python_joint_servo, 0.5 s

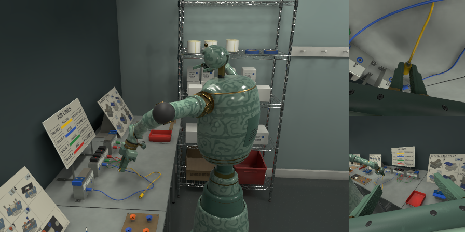R joints 18 66 29 115 -71 86 -60, 382 -312 457, 37 91 -17, 93 -37 1, 110. L joints 39 104 -66 123 71 -64 123, 315 544 87, 23 31 -92, -90 43 -8, 14. Torso joints 362. Base. Camera -651 1444 834, 55 -77 -34, -81 -58 0
right.servo_j([0.313, 1.145, 0.513, 2.002, -1.231, 1.505, -1.041])
right.gripper.move(0.110)
left.servo_j([0.672, 1.823, -1.156, 2.155, 1.246, -1.114, 2.154])
left.gripper.move(0.014)
torso.move(0.362)
base.move(0.000, 0.000, 0.000)

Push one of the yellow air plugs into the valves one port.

left.servo_j([0.689, 1.503, -1.014, 1.898, 1.258, -1.151, 1.502])
left.gripper.move(0.000)
